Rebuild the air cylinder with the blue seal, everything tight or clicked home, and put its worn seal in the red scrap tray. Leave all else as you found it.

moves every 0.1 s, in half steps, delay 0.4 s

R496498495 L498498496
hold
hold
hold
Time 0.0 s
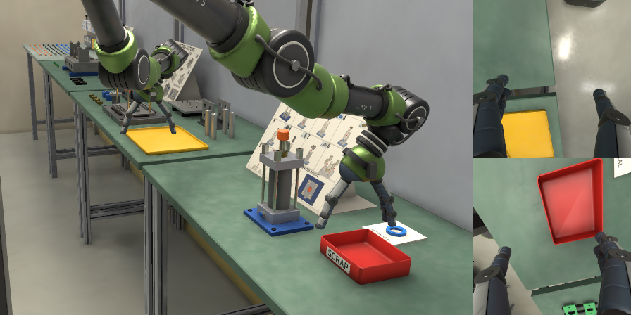C518 R564615505500600500597500524126t500425646i512574647m488574647e513532462 L437613661500600500403500476126t500575645i512426647m488426647e435555581

R497496497
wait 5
R498492495e503488503 L499492498
R496478495e503474503 L499478498e502478504
R496460495e503460501 L499458498e502460504
R496444495e500452500 L498444496e502450504
R496442495e500448500 L497442497e502446504
R496448495e503442503 L497450497e502448504
R496466495e507448506 L497466497e502458504
Re507464506
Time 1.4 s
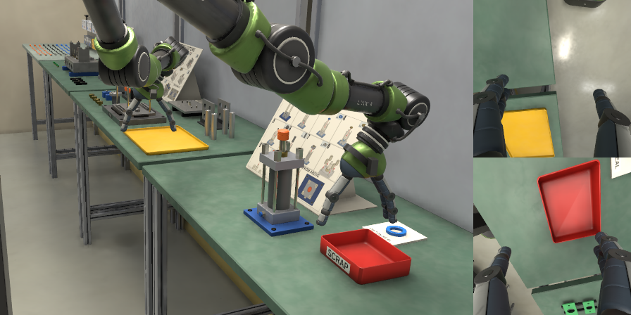C518 R564612505500600500597500524126t500425646i512574647m488574647e513530462 L438610661500600500403500476126t500575645i512426647m488426647e435552581

hold
hold
hold
hold
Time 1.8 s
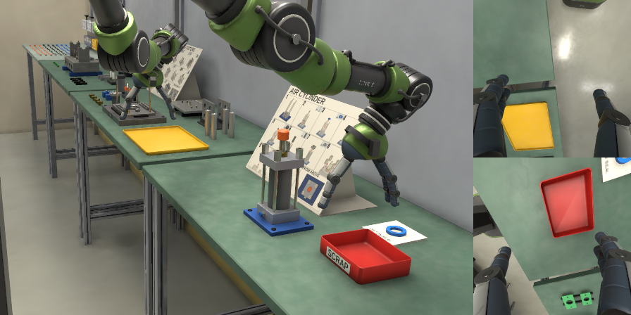C518 R564603505500600500597500524126t500425646i512574647m488574647e513521462 L437601661500600500403500476126t500575645i512426647m488426647e435544581

R497496497502502499500t500501500i500499500m500499500 L504498494502502499500t500499500i500501500m500501500
R500498496501516497500t500509500i500491500m500491500 L528500484505510496500t500491500i500509500m500509500
R505502496500530496500t500512500i500488500m500488500 L559504470512520493500t500488500i500512500m500512500
R509504496499542494500t500511500i500489500m500489500 L589506454518528490500t500489500i500511500m500511500
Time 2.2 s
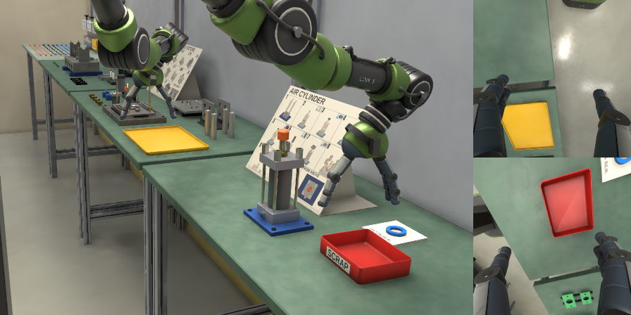C518 R564603505500600500597500524126t500425646i512574647m488574647e513520462 L437601661500600500403500476126t500575645i512426647m488426647e435543581

R512502497499544494500t500510499i500490499m500490499 L606506443526532489500t500489500i500511500m500511500
R508498499502546495500t500511500i500489500m500489500 L613502433529534487500t500489500i500511500m500511500
R505496498502546495500t500511500i500489500m500489500 L611498430531532486500t500489500i500511500m500511500
R503494501503546497500t500512500i500488500m500488500 L608490427533532486500t500497500i500502500m500502500
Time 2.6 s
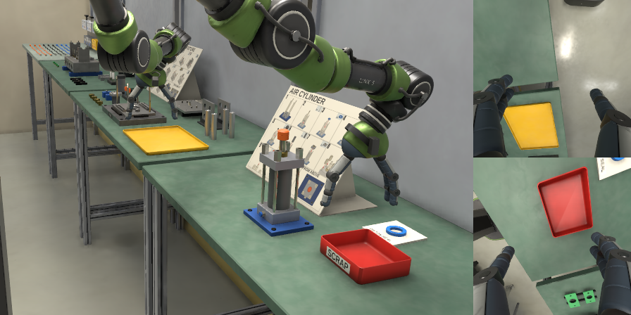C518 R565603505501600500599499517116t500433646i512565647m488565647e513522461 L442601659502600502402502481116t500567646i512434647m488434647e436545577

R503492501501546497500t500511500i500489500m500489500 L602484425533530486500t500485500i500511500m500511500
R502488504502546499500t500511500i500489500m500489500 L599478422534530483500t500499500i500501500m500501500
R501486502502546499500t500502500i500499500m500499500 L594470420533530481500t500486499i500512500m500512500
R501484502504546500500t500509499i500493499m500493499 L591462419532530479500t500503500i500499500m500499500
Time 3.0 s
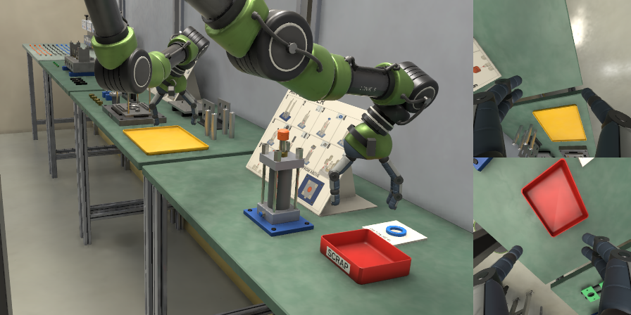C518 R567603506504600499599496489090t500446646i512553647m488553647e511526458 L461602649510598517401510501090t500554646i512447647m488447647e438554560

R498482501503546501500t500503500i500497500m500497500 L588456418532530479500
R499478503503546501500t500505500i500495500m500495500 L586450417530530478500t500506500
R496474502503546501500t500510499i500493500m500493500 L583446416530530478500
R498470501503546501500t500523494i500483497m500483497 L580440415527530477500
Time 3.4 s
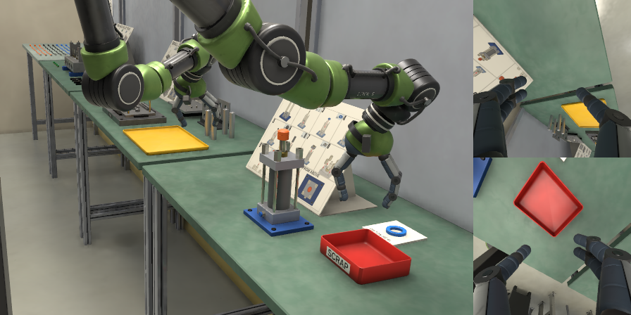C518 R568602506505600498592495462066t500458646i512541647m488541647e509530455 L479599637524591533404517522076t500546646i512453647m488453647e435560543

R497468497503546501500t500505499i500495499m500495499 L579438415527532477500
R498464495503546501500t500492501i500504500m500504500 L579434415525534478500
R495464493503546501500 L577434416525536478500
R496462491501546502500i500506501m500506501 L576432414526536480500
